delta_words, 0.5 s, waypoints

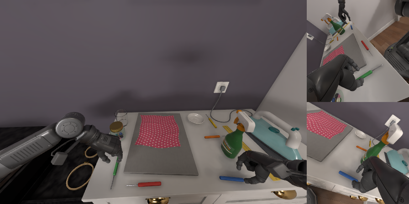R 334 427 187, -17 98 -2, 9 3 100, 15, tips 15 26 124, 15 68 125, 6 44 74, -10 40 66, -21 39 60. L -172 436 241, -4 100 0, -100 -4 -5, 14, tips 15 -27 124, 15 -67 125, 6 -44 74, -10 -40 66, -21 -39 59. Base. Camera 706, 0 52 85, 100 0 0

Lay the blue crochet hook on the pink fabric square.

R right 7 down 22 away 5 tipnear 1 ccw 1 tipright 9 close 1t500500500i500500500m500500500r500500499l500500500 L right 1 down 14 away 2 tipaway 0 open 2t500501500i500499500m500500500r500500501l500500501 B500500500
